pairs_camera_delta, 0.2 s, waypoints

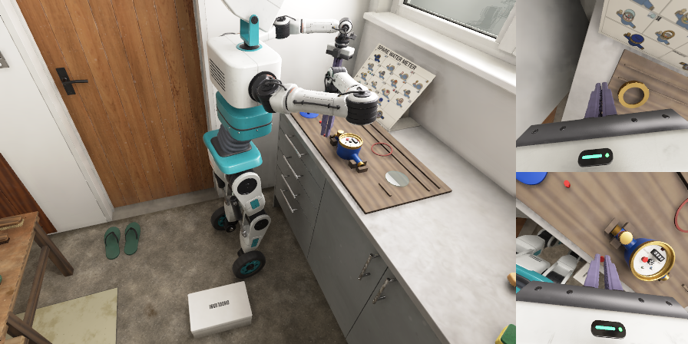R 291 -169 1277, -1 74 68, 77 44 -46, 11. L 404 -496 1565, -2 74 67, 74 46 -49, 3. Base. Camera 1719, 2 -74 -67

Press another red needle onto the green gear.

R: position x=+1 y=-14 z=-13 rotation rx=+0.1 ry=-17.9 rz=-16.1 grip=-3 | L: position x=+0 y=+0 z=+0 grip=+3 | base forward=+0 left=+0 turn_left=+0.0
